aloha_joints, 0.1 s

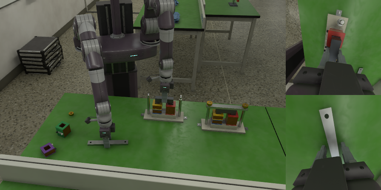R joints -8 63 41 51 0 26 -72, 492 -127 17, -1 0 -100, 99 -17 -1, 50. L joints 5 21 55 100 1 4 66, 336 212 131, 0 0 -100, 95 -31 0, 26. Torso joints 866. Base. Camera 1422 -86 948, -81 13 -58, 17 98 -2
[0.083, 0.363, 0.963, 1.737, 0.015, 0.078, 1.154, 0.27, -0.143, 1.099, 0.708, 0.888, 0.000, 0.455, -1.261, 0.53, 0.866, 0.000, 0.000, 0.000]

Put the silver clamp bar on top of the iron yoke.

[0.084, 0.369, 0.965, 1.733, 0.018, 0.073, 1.151, 0.17, -0.140, 1.112, 0.708, 0.880, 0.009, 0.444, -1.272, 0.53, 0.866, 0.000, 0.000, 0.000]
